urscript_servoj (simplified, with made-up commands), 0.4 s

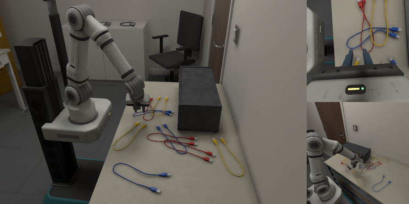R joints 20 9 132 31 55 -135, 392 -24 67, -3 46 -89, 100 6 0, 30. Torso joints 370. Base. Camera 629 -1067 745, -13 85 -51, 99 15 -1
servoj([0.3566, 0.1581, 2.3050, 0.5364, 0.9604, -2.3642])
rq_move(185)
set_torso([0.370])
set_base([0.000, 0.000, 0.0000])

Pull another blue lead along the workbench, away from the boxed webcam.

servoj([0.2581, 0.1885, 2.3430, 0.6830, 0.9161, -2.3850])
